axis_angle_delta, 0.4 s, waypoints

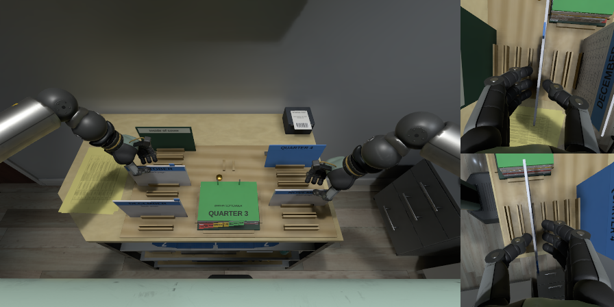R 433 -271 176, 11 29 -95, 99 -4 10, 16, tips 0 -18 145, 23 16 146, 0 16 146, -23 16 146. L 519 284 165, 10 -30 -95, -99 -3 -10, 16, tips 0 18 145, 23 -16 147, 0 -16 146, -23 -16 146. Base. Head 0 55. Camera 127 0 793, 57 0 -82, 0 -100 0

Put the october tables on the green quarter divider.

right position: 0.0 0.0 0.0; gripper: 1.7; thumb: 0.0 0.0 0.0; index: 0.0 0.1 0.0; middle: 0.0 0.0 0.0; ring: 0.0 0.0 0.0
left position: 0.0 0.0 -1.9; rotation: 1.00 0.05 -0.05 0.5; gripper: 0.2; thumb: 0.0 -0.8 0.0; index: 0.0 0.8 0.0; middle: 0.0 0.8 0.0; ring: 0.0 0.7 0.0
base: 0.0 0.0 0.0
